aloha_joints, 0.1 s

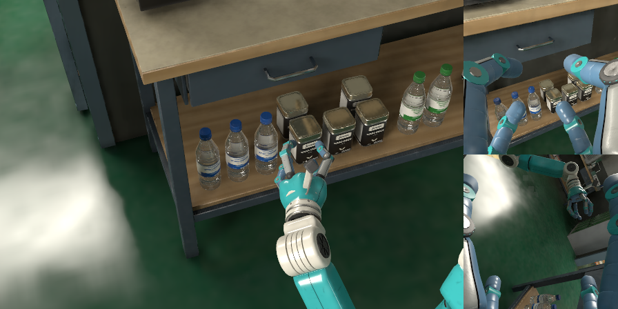R joints 55 36 -16 105 124 -82 30, 408 -72 824, -42 88 -21, 87 46 18, 126, tips 0 -73 123, 72 0 123, 0 72 123, -72 0 123. L joints 3 24 48 132 84 -61 98, 435 437 778, 93 -37 -7, -25 -74 63, 53, tips 0 36 123, 31 0 122, 0 -31 122, -30 0 122. Torso joints 161. Camera -278 764 1710, 62 -17 -76, -31 -95 -4
[0.046, 0.424, 0.839, 2.308, 1.466, -1.071, 1.718, 0.42, 0.000, 0.036, 0.123, 0.031, 0.000, 0.122, 0.000, -0.031, 0.122, -0.030, 0.000, 0.122, 0.965, 0.634, -0.271, 1.839, 2.159, -1.433, 0.527, 1.00, 0.000, -0.073, 0.123, 0.072, 0.000, 0.123, 0.000, 0.072, 0.123, -0.072, 0.000, 0.123, 0.161]

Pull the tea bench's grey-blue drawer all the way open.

[0.134, 0.337, 0.713, 2.260, 1.285, -1.006, 1.714, 0.30, 0.000, 0.026, 0.121, 0.020, 0.000, 0.119, 0.000, -0.020, 0.119, -0.019, 0.000, 0.119, 0.966, 0.633, -0.270, 1.840, 2.160, -1.433, 0.527, 1.00, 0.000, -0.073, 0.123, 0.072, 0.000, 0.123, 0.000, 0.072, 0.123, -0.072, 0.000, 0.123, 0.161]
